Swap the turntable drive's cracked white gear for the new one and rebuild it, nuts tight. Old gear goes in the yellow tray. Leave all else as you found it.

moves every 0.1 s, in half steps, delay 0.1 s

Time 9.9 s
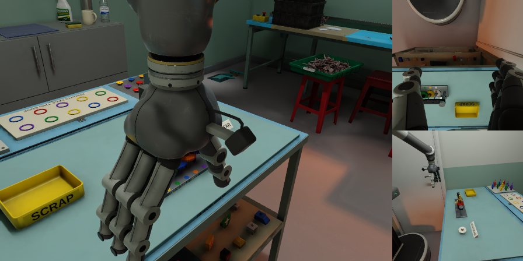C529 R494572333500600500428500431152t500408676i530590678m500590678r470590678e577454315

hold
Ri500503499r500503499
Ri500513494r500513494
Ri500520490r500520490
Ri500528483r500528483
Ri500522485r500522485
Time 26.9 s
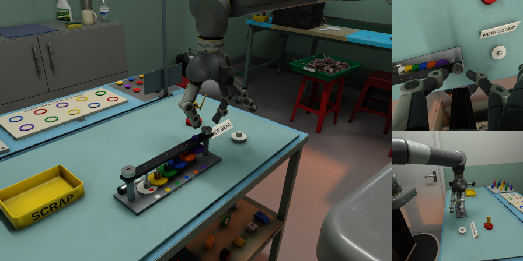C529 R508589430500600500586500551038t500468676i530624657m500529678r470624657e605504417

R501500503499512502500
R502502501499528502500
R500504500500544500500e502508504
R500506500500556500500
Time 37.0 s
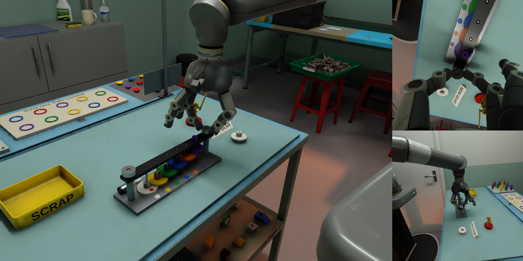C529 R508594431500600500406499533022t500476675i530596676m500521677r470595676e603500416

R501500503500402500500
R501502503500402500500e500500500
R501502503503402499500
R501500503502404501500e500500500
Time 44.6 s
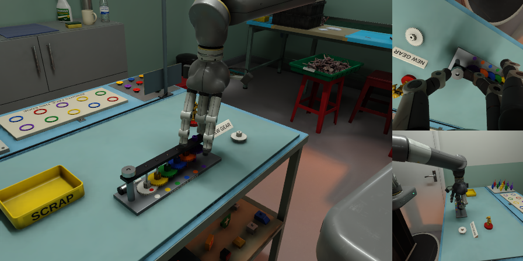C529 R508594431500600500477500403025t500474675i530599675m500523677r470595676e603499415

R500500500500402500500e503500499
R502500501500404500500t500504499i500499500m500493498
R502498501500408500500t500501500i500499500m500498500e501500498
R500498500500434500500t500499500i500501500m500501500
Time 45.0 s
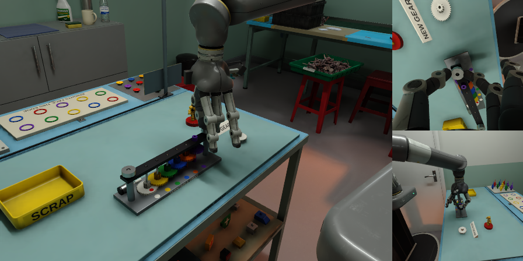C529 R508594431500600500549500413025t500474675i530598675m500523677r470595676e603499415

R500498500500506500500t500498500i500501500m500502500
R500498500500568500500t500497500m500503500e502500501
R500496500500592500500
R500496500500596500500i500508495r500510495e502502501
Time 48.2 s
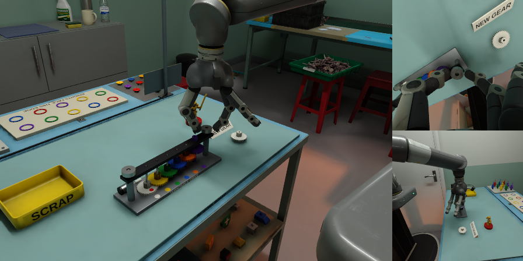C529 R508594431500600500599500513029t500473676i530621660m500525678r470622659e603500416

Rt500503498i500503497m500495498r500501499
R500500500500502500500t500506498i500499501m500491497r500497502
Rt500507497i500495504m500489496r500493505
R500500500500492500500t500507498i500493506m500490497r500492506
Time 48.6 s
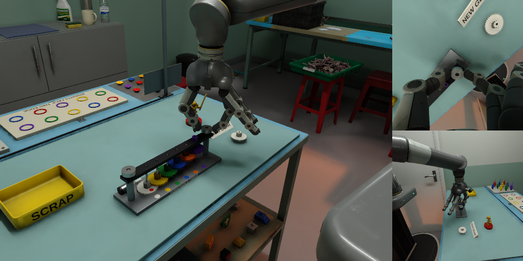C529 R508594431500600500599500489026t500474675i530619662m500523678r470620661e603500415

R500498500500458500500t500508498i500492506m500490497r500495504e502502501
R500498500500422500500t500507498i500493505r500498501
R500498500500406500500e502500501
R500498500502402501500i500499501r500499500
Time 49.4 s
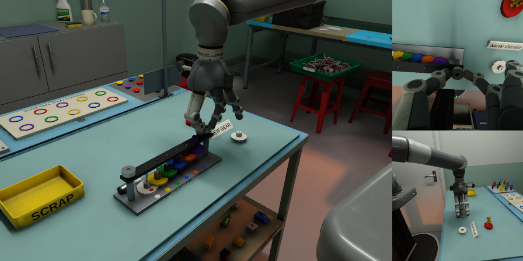C529 R508594431500600500558500581024t500475675i530608670m500522678r470605672e603500415

R500500500500404500500i500497502r500496502
R500500500500404500500i500495503r500496502e500500500
R501498498500402500500t500508498r500495502
R502500501500402500500e500500500
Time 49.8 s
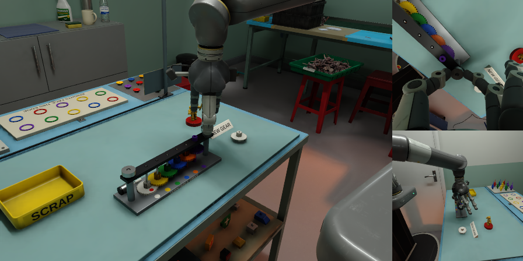C529 R508594431500600500488500599024t500474675i530605672m500522678r470599675e603499415

R500500500500404500500
R502498501500404500500e500500500
R502500501500402500500
R500500500500402500500e500502500
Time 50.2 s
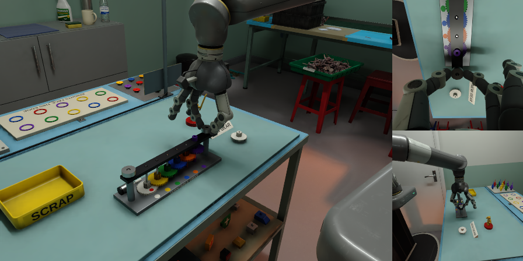C529 R508594431500600500424500565024t500475676i530602673m500522678r470595676e603499415

R500500500500404500500
R502500501500404500500e500500500
R500500500500402500500
R500500500500402500500e500500500
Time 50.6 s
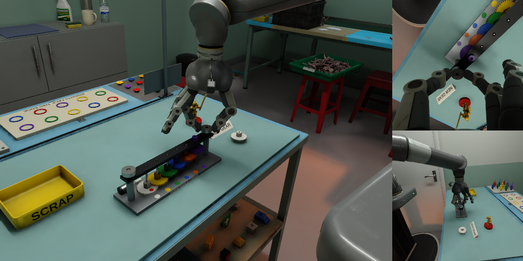C529 R508594431500600500400500496024t500475676i530602673m500522678r470595676e603499415

R502500501502404501500
R502500501502404501500e500500500
R500500500501402498500
R500500500501402498500e497500501
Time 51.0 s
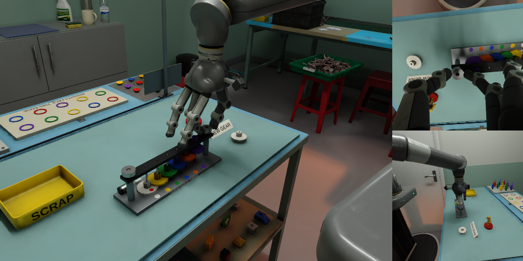C529 R508594431499600500429499430024t500475676i530602673m500522678r470595676e603499415

R500500500500404500500
R500500500500404500500e502502501
R500500500500402500500
R500500500500402500500e500500500
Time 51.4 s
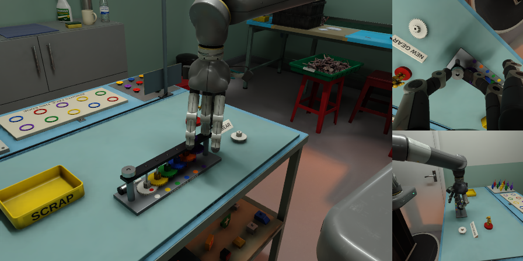C529 R508594431500600500495500400024t500475676i530602673m500522678r470595676e603499415

R500500500502404501500t500504499i500499500m500492498
R500500500502408501500t500501500i500499500m500498500e503500499
R500498500500434500500t500499500i500501500m500501500
R500498500500504500500t500498500m500502500
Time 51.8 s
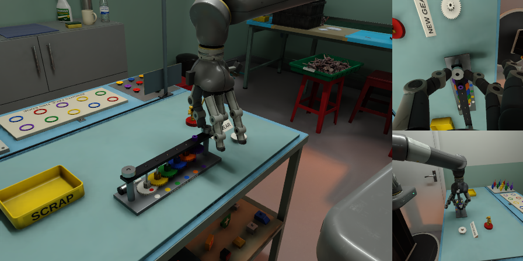C529 R508594431500600500563500423025t500474676i530601674m500523678r470595676e603499415

R500498500500568500500t500497500m500503500e500500500
R500498500500594500500t500496500m500503500
R500498500500596500500t500498500i500505497m500504500r500507497e502502501
R500498500500596500500t500498500i500510493r500518490
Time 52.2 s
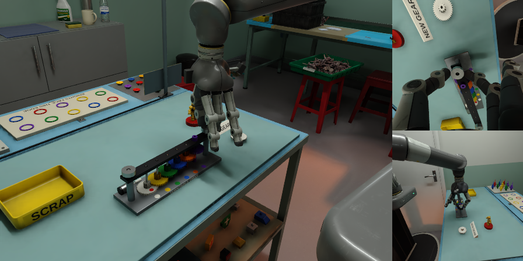C529 R508594431500600500535500406031t500472676i530603673m500526678r470595676e603498415

R500498500500596500500r500520488e500500500
R500500500500594500500i500514489r500517488
R500500500498596499500i500513490r500513490e499502502
R500500500498596499500i500510491r500509493
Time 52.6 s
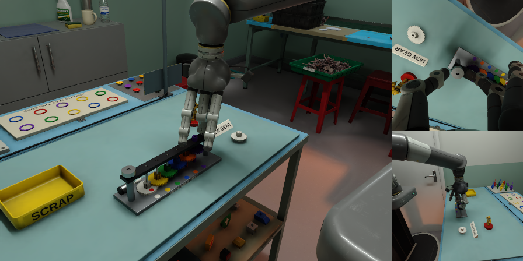C529 R508593431500600500464500407035t500470676i530614666m500528678r470614665e603498415

R500500500500594500500i500506495e502502501
R500500500500594500500r500503498
R500500500500596500500r500502499e502502501
R500500500500596500500
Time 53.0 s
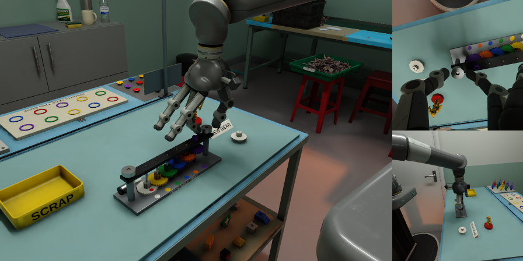C529 R508593431500600500411500455035t500470676i530625657m500528678r470624658e602498415

R500500500500594500500e503502499
R500498500500594500500r500501499
R500498500500596500500e502502501
R500500500500596500500
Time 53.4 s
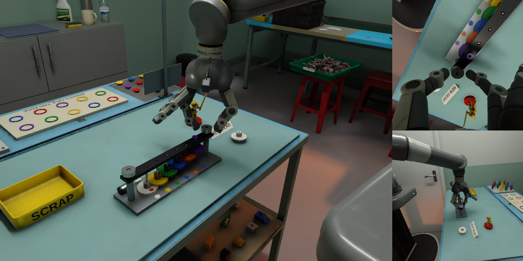C529 R508593431500600500403500526035t500470676i530625657m500528678r470623658e602498415

R500502500500594500500e503502502
R500500500500594500500
R500500500500596500500e503502499
R500500500500596500500
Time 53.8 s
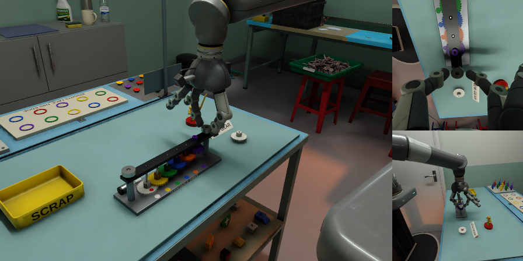C529 R508593431500600500445500584035t500470676i530625657m500528678r470623658e602498415

R501500498500594500500e504502500
R501498498500594500500
R500500500500594500500e504502500
R500502500500596500500
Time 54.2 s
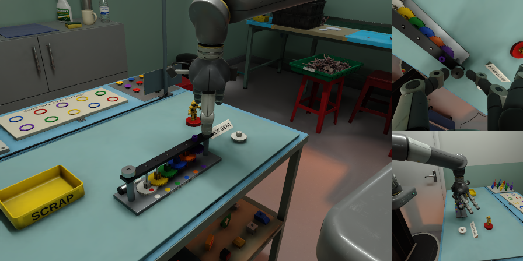C529 R508593431500600500515500599035t500470676i530625657m500528678r470623658e602498415

R500502500500596500500e502502501
R500502500500594500500
R500502500500594500500e503504502
R500502500500596500500t500506500m500494500
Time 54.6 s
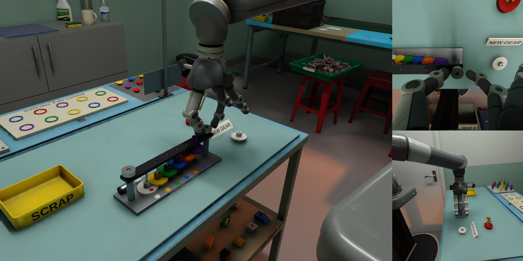C529 R508594431500600500577500563035t500470676i530625657m500528678r470623658e602499415

R501502498500596500500e502502501
R501500498500582500500m500494500
R500500500500514500500t500502499m500498499r500501499
R502500501500442500500t500504498i500498502m500494497r500499500e500502500
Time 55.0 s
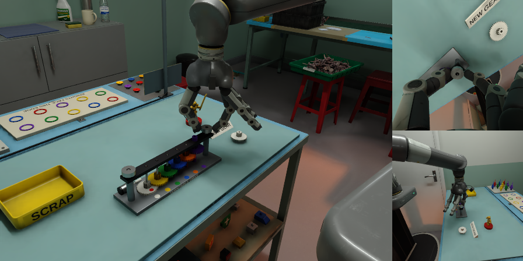C529 R508594431500600499600500499027t500473676i530625657m500524679r470623658e603499415

R500500500502408501500t500507497i500494505m500490496r500495504
R500500500502404501500t500508497i500491508m500489496r500492506e500502500
R500498500500404500500i500492507r500493505
R500498500500404500500t500508498i500492506r500495503e499502502
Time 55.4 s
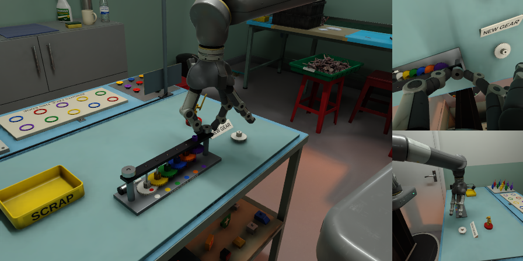C529 R508594431500600500585500553025t500474676i530620661m500522677r470615665e603499415

R500498500500404500500i500492506r500499501
R500498500500404500500i500494504e500500500
R500498500500404500500
R502498501500406500500r500501499e500500500
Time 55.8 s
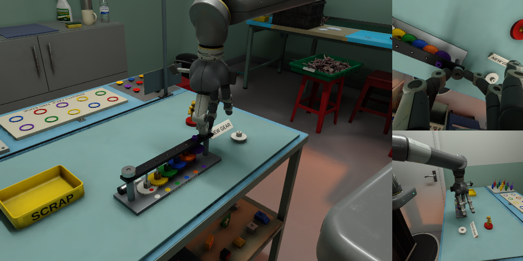C529 R508594431500600500527500596024t500475676i530609670m500522677r470607671e603499415

R500498500500406500500
R500498500500404500500e500500500
R500498500500404500500
R500498500500404500500e500500500
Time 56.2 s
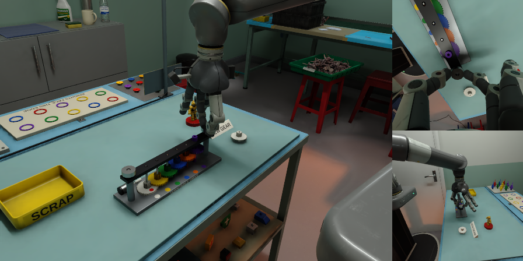C529 R508594431500600500456500590024t500475676i530604673m500522677r470604673e602499415

R500498500502404501500
R500498500500406500500e502500501
R500498500500406500500
R500500500500404500500e500500500
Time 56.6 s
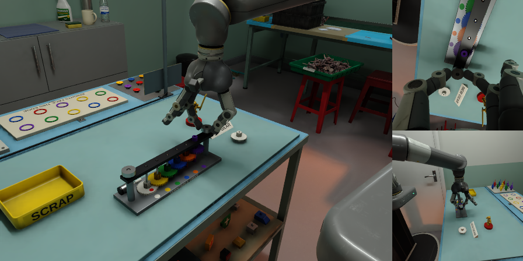C529 R508594431500600500407500538024t500475676i530604673m500523678r470603673e603499415

R500498500500404500500
R500498500500404500500e500500500
R500500500502404501500
R500498500502406501500e500500500
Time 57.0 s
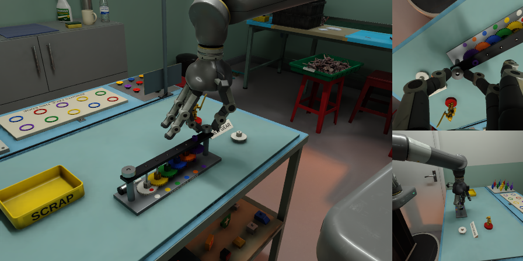C529 R508594431500600499406500466024t500475676i530604673m500522677r470603673e602499415

R500498500500406500500
R500500500500404500500e498500499
R500500500500404500500
R501500498501404498500e502502501
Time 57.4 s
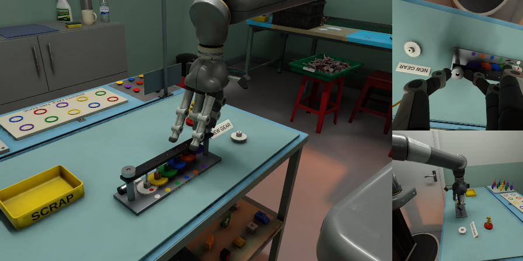C529 R508594431500600500452499412024t500475676i530604673m500522677r470603673e603498415

R500498500503404499500
R500500500500406500500
R502500501500406500500e502502501
R500500500500404500500
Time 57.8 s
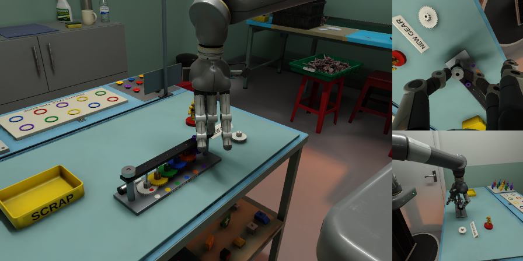C529 R508594431500600500523500403024t500475676i530604673m500522677r470603673e602498415

R500500500500408500500e502502501
R500498500500438500500
R500498500500476500500
hold
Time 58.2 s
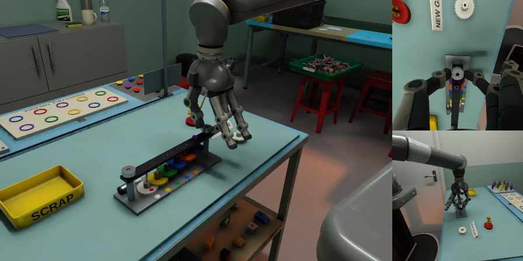C529 R508594431500600500576500435024t500475676i530604673m500522677r470603673e603499415

hold
hold
R500496500
R500494500
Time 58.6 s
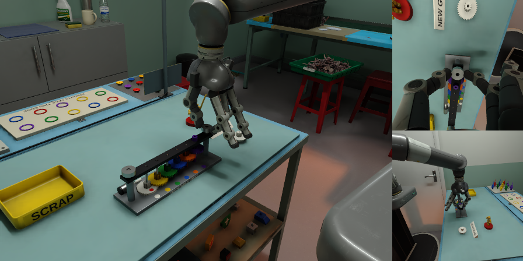C529 R508594431500600500577500436024t500475676i530604673m500522677r470603673e602498415

R501492498
R501494498
R500496500
hold
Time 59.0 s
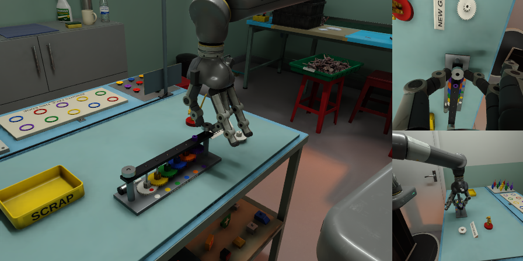C529 R508592431500600500577500436024t500475676i530604673m500522677r470603673e603498414

hold
R500488500
R500478500500502500500
R497480505500516500500
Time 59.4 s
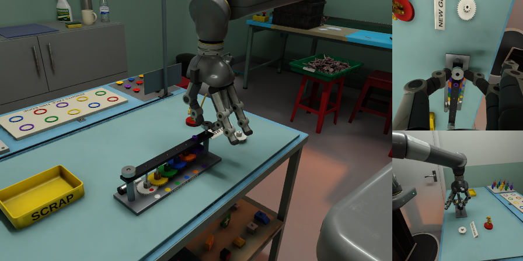C529 R508591431500600500577500436024t500475676i530604673m500522677r470603673e603497414

R491490511500536500500e492502502
R482498517500560500500e484508507
R476500520500578500500e476508509
R475500522500588500500e471506508
